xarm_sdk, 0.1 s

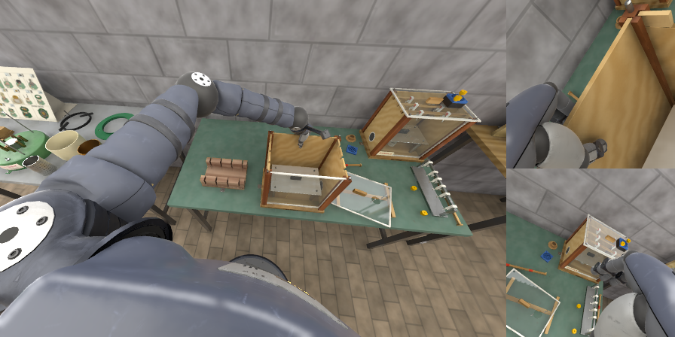R 497 -355 1382, 0 0 -100, 100 0 0, 96, tips 15 -12 123, 21 106 124, 4 106 125, -13 107 122, -28 104 102. L 661 7 968, -3 0 -100, -96 27 3, 0, tips 19 -39 124, 17 -55 125, 4 -48 119, -12 -75 122, -28 -76 110. Base. Head 21 56. Camera 116 25 1529, 52 20 -83, 36 -93 0
right.set_servo_cartesian([496.6, -355.2, 1382.1, -180.0, 0.0, 90.0])
right.set_gripper_position(850)
right.move_thumb(14.9, -12.0, 123.1)
right.move_index(21.1, 105.6, 124.2)
right.move_middle(3.9, 106.3, 125.3)
right.move_ring(-12.5, 106.7, 121.6)
right.move_little(-28.2, 104.4, 102.2)
left.set_servo_cartesian([660.5, 7.0, 968.1, 178.2, -0.6, -105.7])
left.set_gripper_position(0)
left.move_thumb(19.1, -38.6, 124.1)
left.move_index(16.5, -54.8, 124.7)
left.move_middle(4.1, -48.4, 119.4)
left.move_ring(-12.5, -74.8, 121.8)
left.move_little(-28.0, -75.7, 109.5)
base.move(0.0, 0.0, 0.0)
head.move(20.9, 56.4)

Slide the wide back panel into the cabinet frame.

right.set_servo_cartesian([496.9, -355.4, 1382.0, -180.0, 0.0, 90.0])
left.set_servo_cartesian([660.6, 6.8, 967.0, 178.1, -0.6, -105.7])
left.move_thumb(19.1, -37.6, 124.1)
left.move_index(16.5, -55.8, 124.7)
left.move_middle(4.1, -49.4, 119.4)
left.move_ring(-12.5, -75.8, 121.8)
left.move_little(-28.0, -75.9, 109.5)
head.move(20.8, 56.4)
